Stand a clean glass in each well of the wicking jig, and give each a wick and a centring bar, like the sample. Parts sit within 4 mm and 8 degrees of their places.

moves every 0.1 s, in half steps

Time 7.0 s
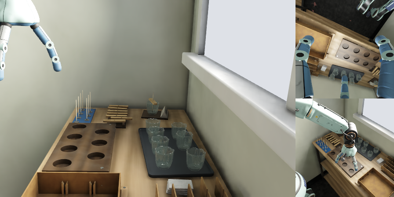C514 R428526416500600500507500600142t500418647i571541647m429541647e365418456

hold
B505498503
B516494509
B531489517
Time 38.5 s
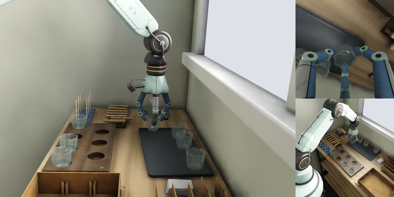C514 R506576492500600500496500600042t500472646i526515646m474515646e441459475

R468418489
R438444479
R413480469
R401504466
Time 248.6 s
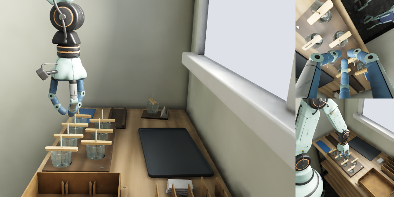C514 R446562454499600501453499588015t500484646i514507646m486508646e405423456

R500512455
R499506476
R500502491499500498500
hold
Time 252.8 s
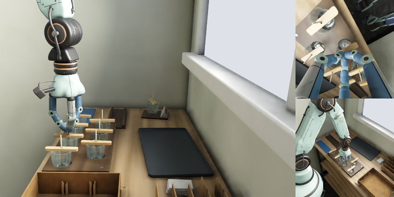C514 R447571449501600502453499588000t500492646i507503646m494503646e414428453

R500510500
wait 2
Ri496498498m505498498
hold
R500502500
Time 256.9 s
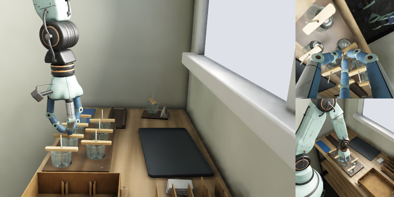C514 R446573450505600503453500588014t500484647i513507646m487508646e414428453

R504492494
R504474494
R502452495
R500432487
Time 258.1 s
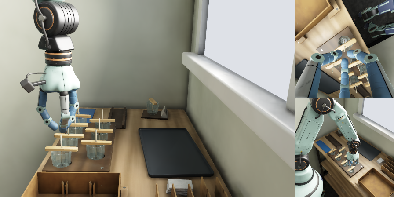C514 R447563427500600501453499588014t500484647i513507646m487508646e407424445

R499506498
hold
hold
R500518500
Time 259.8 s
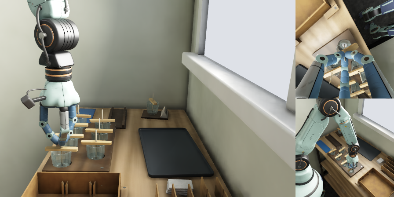C514 R447571427500600500453500588001t500492646i508505647m492505647e414429443

Rt500504500i496497500m505497500
Rt500502498i496498497m504498497
Rt500503497i494496495m506496495
hold
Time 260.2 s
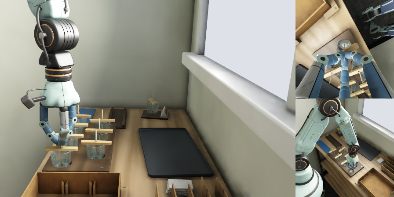C514 R447571427500600500453500588000t500493646i507504646m493504646e414429443

Ri495497497m505497497
Ri495498498m505498498
hold
hold
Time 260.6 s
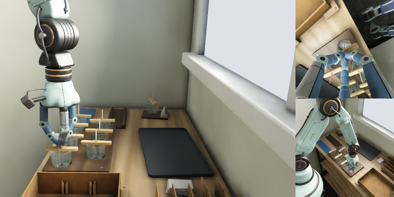C514 R447571427500600500453500588000t500493646i507504646m493504646e414429443

hold
hold
R500492500
R500486500
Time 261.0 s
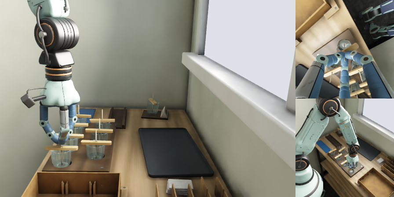C514 R447570427500600500453500588000t500493646i507504646m493504647e414429443

R500488500
hold
hold
hold
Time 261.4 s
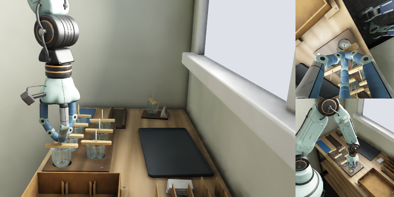C514 R447569427500600500453500588000t500493646i507504646m493504647e413428443

hold
hold
R502504499503500501500
R501506497507500501500
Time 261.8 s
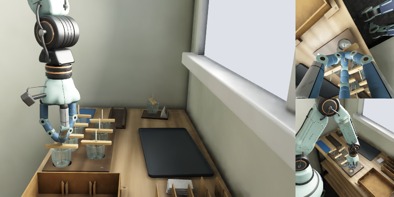C514 R447570427500600501453499588000t500493646i507504646m493504647e413428443

R501508497507500501500
R500508500
R500508500
R500510500
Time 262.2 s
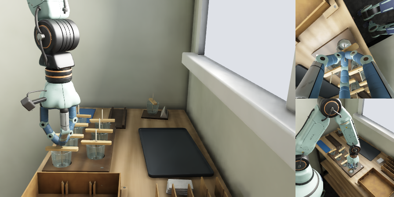C514 R447572427499600504453496588000t500493646i507504646m493504647e415430441

R500510500
R500510500
hold
R500508500
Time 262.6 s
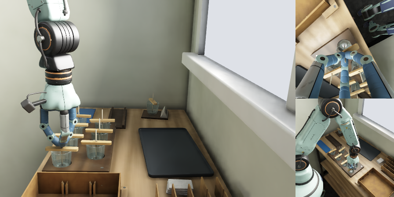C514 R447572427500600504453496588000t500494645i507504646m493504646e416431441

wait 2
Rt500501500i496498498m504498498
Ri499499499m501499499
R500504500t500499500i501501500m499501500
Rt500497500i503502500m497502500
Rt500495500i504503500m496503500
Rt500493500i506503500m494504500
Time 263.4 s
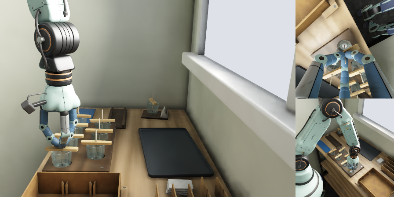C514 R447573427499600504453496588004t500491646i509505646m491505646e416431441

Rm496502500
Rt500496501
Ri501501500
R497500504
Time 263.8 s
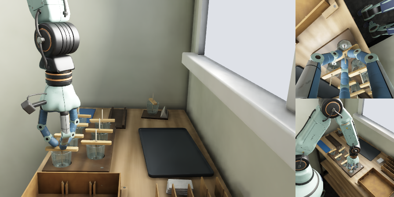C514 R447573427499600504453496588014t500485646i514508646m487507646e416431441

R495500507
R495500512
R495500512
R497500508
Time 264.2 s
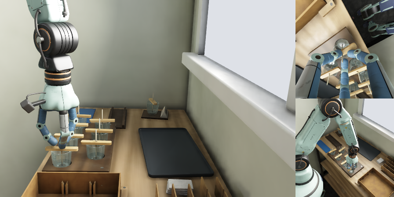C514 R446573429499600504453496588015t500484647i513508646m487507646e416430442

hold
R500500500
hold
hold
R501500497
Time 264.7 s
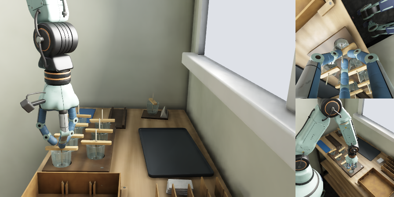C514 R446573430499600504453496588015t500484647i513508646m487507646e416430442

R503500496
R503500496
R503500496
R502500495
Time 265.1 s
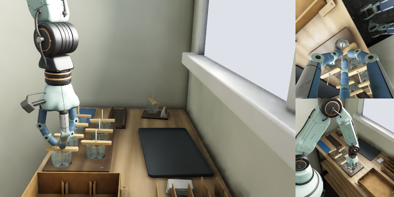C514 R446573429499600504453496588015t500484647i513508646m487507646e416431442

R502500495
R504496494
R504490494
R503474496
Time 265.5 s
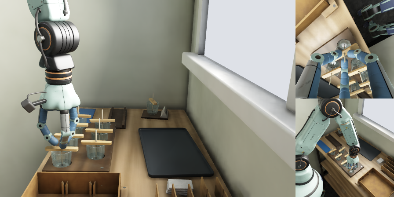C514 R447572427499600504453496588015t500484647i513508646m487507646e415430441

R503454501
R512432505
R525424515498500501500
R545444529497500499500
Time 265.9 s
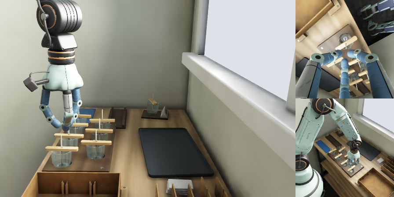C514 R450559429500600503453497588015t500484647i513508646m487507646e406424446

R565478542496500500500
R570510543
R564528540497498499500
R542534526
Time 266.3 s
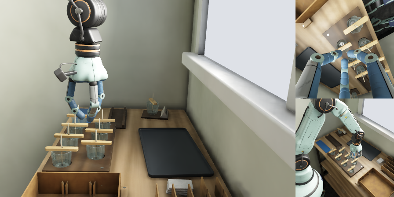C514 R464559437499600500452499588015t500484647i513508646m487507646e412427449

R522532514499500498500
R509520505
hold
hold
